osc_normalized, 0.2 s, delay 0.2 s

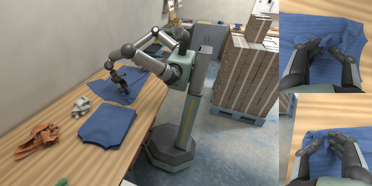R 415 -201 898, -71 6 -70, -1 100 9, 15, tips 0 -17 145, 23 16 146, 0 16 146, -23 16 147. L 443 251 906, -53 -7 -85, -13 99 0, 16, tips 0 18 145, 23 -16 147, 0 -16 146, -23 -16 146. Base. Camera -97 1263 1635, 31 -77 -55, -92 -39 3

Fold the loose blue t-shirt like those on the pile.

[-0.001, -0.006, -0.003, 0.000, 0.000, 0.000, 0.59, 0.000, -0.015, 0.000, 0.000, 0.014, 0.000, 0.000, 0.014, 0.000, 0.000, 0.013, 0.000, 0.000, 0.000, 0.000, 0.000, 0.000, 0.000, 0.57, 0.000, 0.020, -0.001, 0.000, -0.017, 0.000, 0.000, -0.017, 0.000, 0.000, -0.017, 0.000, 0.000, 0.000, 0.000]
